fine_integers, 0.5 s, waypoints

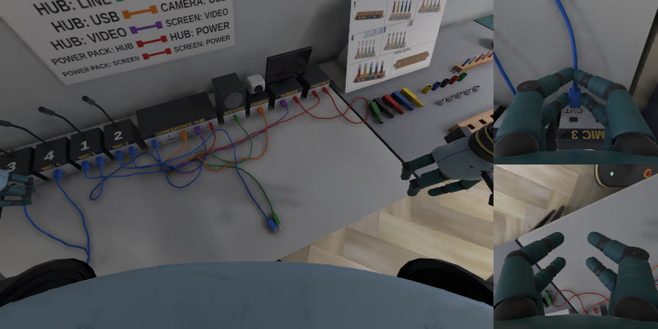R 290 -371 191, 1 0 -100, 0 100 0, 27, tips 18 -21 131, 19 22 131, -19 22 131, -19 -22 131. L 317 639 39, 0 0 -100, -39 92 0, 0, tips 16 2 130, 19 -8 130, -19 -13 130, -19 12 130. Base. Head 0 60. Camera 118 1 572, 50 0 -87, 0 -100 0
29001,-37073,19093,40,31339,37,2701,1846,-2133,13087,1857,2188,13097,-1857,2164,13065,-1857,-2157,13091,31660,63893,3938,6308,-30746,34,0,1628,217,12984,1857,-754,13046,-1857,-1325,13018,-1857,1166,13044,0,0,0,-9,10490

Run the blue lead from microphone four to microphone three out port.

28983,-37074,19093,39,31342,58,2702,1846,-2210,13075,1857,2221,13091,-1857,2159,13070,-1857,-2214,13101,31840,63661,3912,6274,-30787,-60,0,1928,-2778,10682,1857,3531,9161,-1857,2989,9451,-1857,-3156,9367,-1,-1,-2,-9,10471
